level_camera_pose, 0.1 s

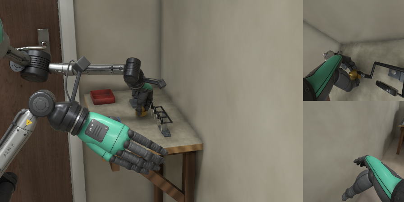R -20 444 868, 60 57 56, 65 5 -76, 96, tips 15 -12 123, 21 106 124, 4 106 125, -13 107 122, -28 104 102. L -36 658 1549, -14 98 12, -40 6 -92, 31, tips 15 -24 124, 24 -69 125, 6 -71 125, -10 -43 56, -22 -42 51. Base. Camera 692, 0 37 93, 100 0 0
R495611467560557556565505424096t500500500i500500500m500500500r500500500l500500500 L491664637486598512460506408031t500500500i500500500m500500500r500500500l500500500 B500500500

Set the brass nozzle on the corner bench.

L491667637486598512460506408016t501478494i498510498m500511496l501501500
